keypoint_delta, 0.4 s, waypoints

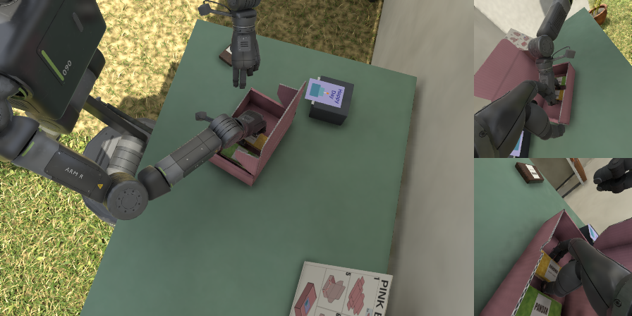R 78 1131 472, 19 98 -12, 53 0 85, 50, tips 16 13 125, 24 78 125, 6 78 125, -10 42 59, -21 41 53. L 35 981 602, 0 100 0, -7 0 100, 58, tips 14 -10 124, 24 -83 125, 7 -83 125, -10 -40 66, -21 -39 59. Base. Camera 1153, 3 94 33, 100 -3 0

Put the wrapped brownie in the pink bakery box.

R500500500494500491506500509t499496500i500507501m500507500r500499505l500500503 L500500500500500505501500496t500500500i500500500m500500500r500500500l500500500 B500500500
